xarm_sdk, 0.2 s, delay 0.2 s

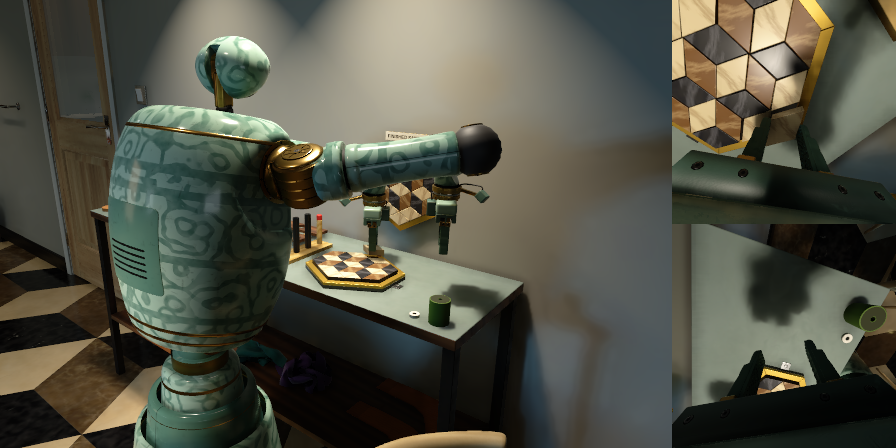R 500 -330 891, 0 0 -100, -87 -50 0, 56. L 556 -79 821, 1 0 -100, 87 50 1, 37. Base. Camera -583 -883 1305, 74 61 -29, 64 -77 0
right.set_servo_cartesian([500.3, -329.9, 890.8, -179.9, 0.1, -60.1])
right.set_gripper_position(436)
left.set_servo_cartesian([556.2, -78.8, 821.3, 179.7, 0.2, 120.1])
left.set_gripper_position(288)
base.move(0.0, 0.0, 0.0)

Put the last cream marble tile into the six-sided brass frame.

right.set_servo_cartesian([500.0, -329.8, 890.9, -179.9, 0.0, -60.1])
left.set_servo_cartesian([553.6, -79.3, 808.8, 179.6, 0.2, 120.0])
left.set_gripper_position(211)
